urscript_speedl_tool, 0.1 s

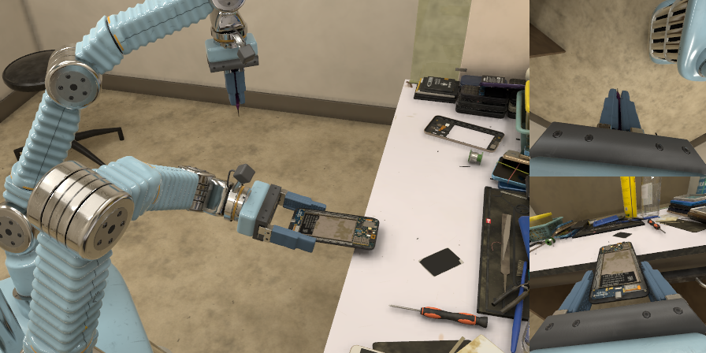R 40 679 716, 94 21 -27, -28 0 -96, 75. L -94 587 1011, 0 100 0, -98 0 -21, 7. Camera 695, -4 62 78, 100 6 0

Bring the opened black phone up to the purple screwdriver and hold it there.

speedl(in_tool([-0.035, -0.098, -0.169, 0.36, 0.02, -0.11]), a=5) # right
rq_move(79) # right
speedl(in_tool([0.000, 0.000, 0.000, 0.00, 0.00, 0.00]), a=5) # left
rq_move(255) # left
